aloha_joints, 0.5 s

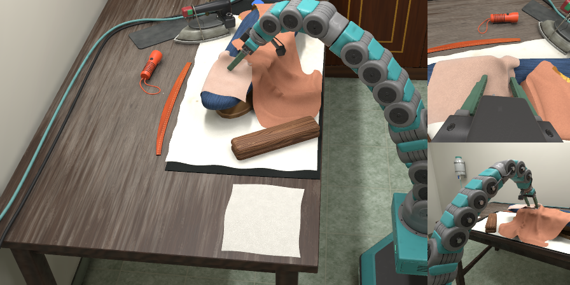R joints 13 9 3 8 -5 28 -2, 688 -224 907, 57 -19 -80, -31 -95 0, 52. Torso joints 206. Camera 427 1395 2047, 16 -72 -67, -99 -15 -7
[0.234, 0.160, 0.055, 0.137, -0.095, 0.487, -0.029, 0.64, 0.206]

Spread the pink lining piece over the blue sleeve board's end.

[0.230, 0.173, 0.053, 0.106, -0.091, 0.517, -0.031, 0.65, 0.206]
